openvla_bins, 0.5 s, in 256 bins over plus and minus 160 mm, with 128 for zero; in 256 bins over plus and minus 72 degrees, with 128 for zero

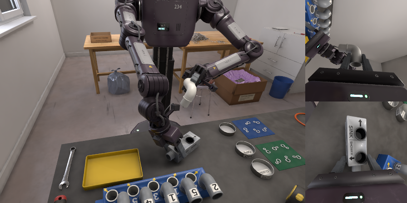R 83 184 654, 42 77 48, 67 9 -74, 65. L 129 -55 598, -34 34 -88, 40 -79 -46, 33. Camera 543, 2 -84 -55

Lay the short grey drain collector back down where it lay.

130 128 126 128 128 128 169 128 128 128 128 128 128 1
